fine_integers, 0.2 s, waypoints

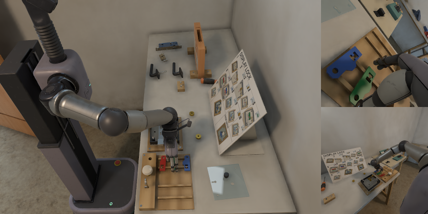R 488 -228 831, 0 0 -100, 1 -100 0, 81, tips 12 -10 103, 20 89 104, 5 90 106, -9 34 55. Base. Camera 525 -853 1778, -8 71 -70, 100 2 -9
48836,-22801,83102,31391,131,-26,8060,1233,-1021,10331,2029,8870,10445,541,8958,10559,-862,3385,5539,0,0,0

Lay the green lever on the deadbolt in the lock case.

48883,-22800,82008,31392,127,0,8060,1242,-1038,10336,2024,8890,10438,535,8978,10556,-860,3385,5549,3,4,0
